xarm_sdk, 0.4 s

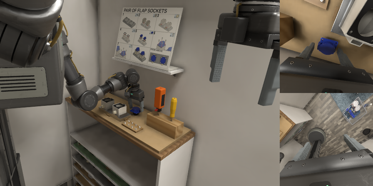R 443 -397 466, 0 0 -100, 0 -100 0, 110. L 514 370 60, 17 4 -99, -54 84 -6, 76. Base. Camera 163 -661 570, 32 88 -35, 95 -32 5
right.set_servo_cartesian([442.9, -397.4, 465.7, -179.9, 0.1, 0.0])
right.set_gripper_position(850)
left.set_servo_cartesian([513.9, 370.2, 60.4, -176.5, 9.2, -146.8])
left.set_gripper_position(585)
base.move(0.0, 0.0, 0.0)

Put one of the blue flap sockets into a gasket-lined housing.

right.set_servo_cartesian([441.3, -395.6, 466.9, -180.0, 0.1, 0.0])
left.set_servo_cartesian([515.0, 373.0, 52.9, -179.6, 0.5, -147.2])
base.move(-0.1, 0.1, 0.0)
